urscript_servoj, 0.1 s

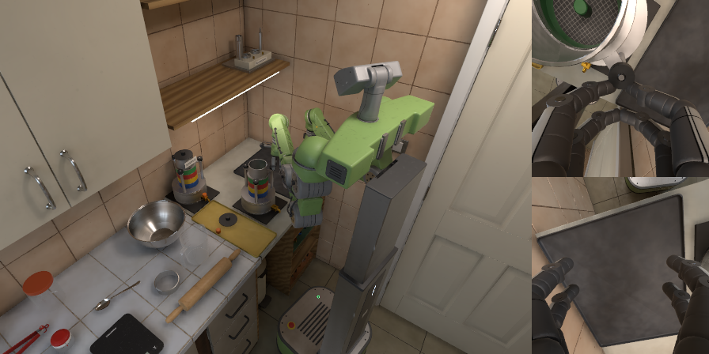R joints 15 -27 88 56 111 158 11, 443 -297 190, 0 0 -100, 8 100 0, 105, tips 19 -61 146, 18 61 146, -18 61 147, -18 -61 147. L joints -34 5 88 16 126 142 -74, 472 -80 231, -1 0 -100, 60 -80 -1, 8, tips 18 12 144, 18 -12 144, -18 -5 141, -18 5 141. Torso joints 842. Base. Camera -390 875 1221, 54 -55 -63, -71 -71 0
servoj([0.2543, -0.4793, 1.5416, 0.9690, 1.9353, 2.7566, 0.1918]) # right
rq_move(42) # right
set_thumb([0.019, -0.061, 0.146]) # right
set_index([0.018, 0.061, 0.146]) # right
set_middle([-0.018, 0.061, 0.147]) # right
set_ring([-0.018, -0.061, 0.147]) # right
servoj([-0.6019, 0.0917, 1.5284, 0.2872, 2.1911, 2.4723, -1.2874]) # left
rq_move(238) # left
set_thumb([0.018, 0.012, 0.144]) # left
set_index([0.018, -0.012, 0.144]) # left
set_middle([-0.018, -0.005, 0.141]) # left
set_ring([-0.018, 0.005, 0.141]) # left
set_torso([0.842])
set_base([0.000, 0.000, 0.0000])

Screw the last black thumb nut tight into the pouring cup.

servoj([0.2499, -0.4730, 1.5377, 0.9652, 1.9340, 2.7564, 0.1956]) # right
rq_move(41) # right
set_thumb([0.018, -0.061, 0.146]) # right
set_index([0.018, 0.061, 0.147]) # right
set_ring([-0.018, -0.062, 0.147]) # right
servoj([-0.5903, 0.1008, 1.5249, 0.2838, 2.1873, 2.4635, -1.2972]) # left
rq_move(255) # left
set_thumb([0.018, 0.001, 0.139]) # left
set_index([0.018, 0.006, 0.135]) # left
set_middle([-0.018, 0.009, 0.134]) # left
set_ring([-0.018, -0.008, 0.134]) # left
set_base([0.000, 0.000, -0.0003])
